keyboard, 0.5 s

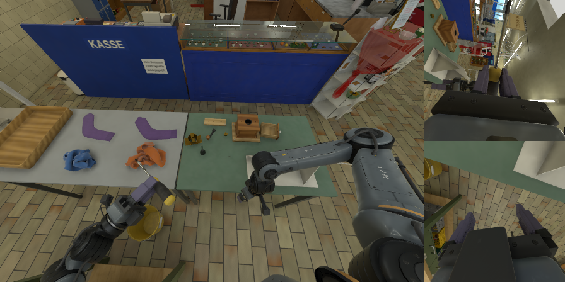R 179 716 139, 0 100 0, 91 0 42, 94. L -181 445 121, 64 -8 76, -6 -100 -6, 27. Base. Camera 875, 0 85 53, 100 0 0

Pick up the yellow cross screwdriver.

L> x27 B 0 1 17.1
